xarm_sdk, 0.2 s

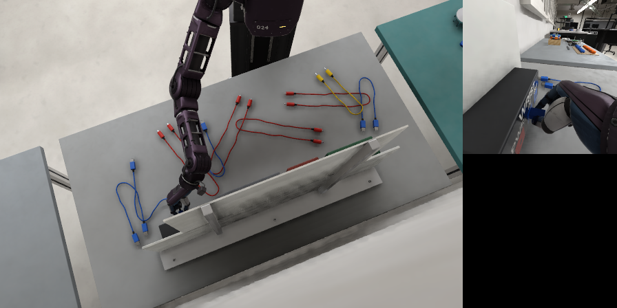R 666 -313 898, 60 13 -79, 20 -98 -1, 2, tips 9 29 104, 13 50 105, 6 38 52, -9 36 47, -18 35 43. Base. Camera 829 -134 2058, -30 -1 -95, 3 100 -2
arm.set_servo_cartesian([665.6, -313.0, 898.0, -179.3, -38.1, 11.3])
arm.set_gripper_position(25)
arm.move_thumb(9.0, 29.1, 103.5)
arm.move_index(13.4, 50.4, 105.3)
arm.move_middle(5.6, 37.6, 52.4)
arm.move_ring(-8.5, 36.0, 47.3)
arm.move_little(-18.2, 34.7, 42.9)
base.move(0.0, 0.0, 0.0)

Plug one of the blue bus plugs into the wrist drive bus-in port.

arm.set_servo_cartesian([665.1, -313.3, 896.9, -179.4, -38.1, 11.3])
arm.set_gripper_position(0)
arm.move_thumb(8.6, 28.0, 103.5)
arm.move_index(13.6, 51.0, 105.4)
arm.move_middle(5.5, 37.5, 52.4)
arm.move_ring(-9.1, 35.5, 46.8)
arm.move_little(-17.8, 34.7, 42.8)
base.move(-0.1, 0.0, 0.0)
